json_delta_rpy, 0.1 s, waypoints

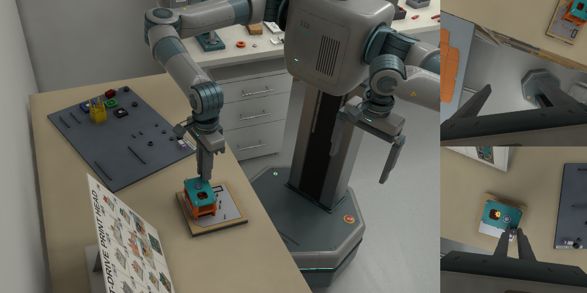R 633 -5 102, 0 0 -100, -30 -95 0, 20. L 454 347 251, 0 0 -100, 0 -100 0, 128. Base. Camera 1342 647 1043, -58 -49 -66, -67 74 4

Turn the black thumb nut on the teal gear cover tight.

{"right": {"position": {"x": -0.3, "y": -0.9, "z": -0.1}, "rotation": {"roll": -0.1, "pitch": 0.0, "yaw": -36.5}, "grip": 0.11}, "left": {"position": {"x": 0.2, "y": 0.5, "z": -0.1}, "rotation": {"roll": 0.1, "pitch": -0.1, "yaw": 0.0}}, "base": {"forward": 0.0, "left": 0.4, "turn_left": 0.0}}
